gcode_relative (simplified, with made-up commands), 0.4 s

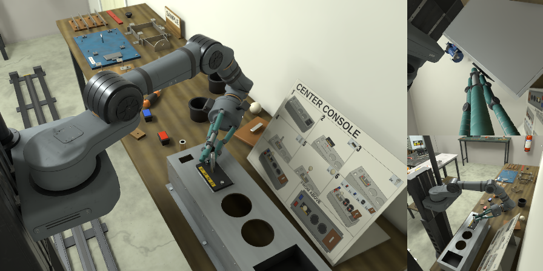R 416 2 128, -73 -65 -19, 19 7 -98, 19. Base. Camera 76 -640 831, 35 67 -65, 89 -46 -1

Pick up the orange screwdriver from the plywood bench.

G91 G1 X9.5 Y6.8 Z20.9 A-1.1 B-0.5 C7.6 S18.9
